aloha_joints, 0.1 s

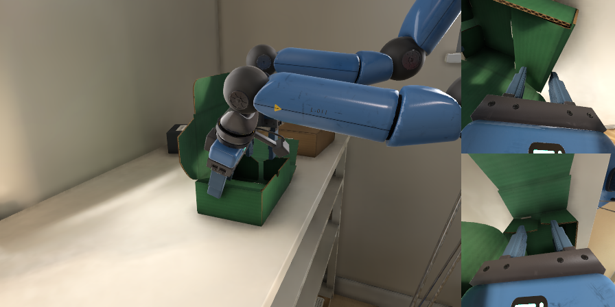R joints -26 23 75 0 -97 -66, 525 1 81, 2 0 -100, -100 -3 -2, 50. L joints 5 3 96 17 -77 -1, 540 193 76, 39 -26 -89, -3 96 -29, 46. Torso joints 816. Base. Camera 250 724 342, 42 -85 -32, -90 -44 -3
[0.093, 0.058, 1.669, 0.304, -1.352, -0.011, 0.49, -0.451, 0.395, 1.305, -0.002, -1.684, -1.150, 0.53, 0.816, 0.000, 0.000, 0.000]

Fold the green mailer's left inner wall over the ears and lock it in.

[-0.027, 0.035, 1.656, 0.055, -1.238, 0.070, 0.42, -0.447, 0.400, 1.264, 0.003, -1.659, -1.154, 0.54, 0.815, 0.000, 0.000, 0.000]
